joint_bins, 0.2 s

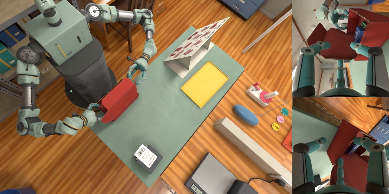R joints 65 46 -46 102 -114 109 107, 487 -163 931, 0 59 -81, -1 81 59, 78, tips 0 -47 146, 40 23 146, -40 24 147. L joints 53 60 -58 113 -43 35 130, 485 112 993, 25 -97 -6, -50 -7 -86, 59, tips 0 38 147, 33 -19 147, -33 -19 147. Torso joints 272. Base. Camera 751 -182 1919, -13 28 -95, 73 68 10

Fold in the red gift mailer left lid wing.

128 128 128 128 128 128 128 113 128 128 128 129 128 128 128 128 128 135 125 117 138 122 107 146 99 128 128 128 128 128 128 128 129 127 128 128 128 128
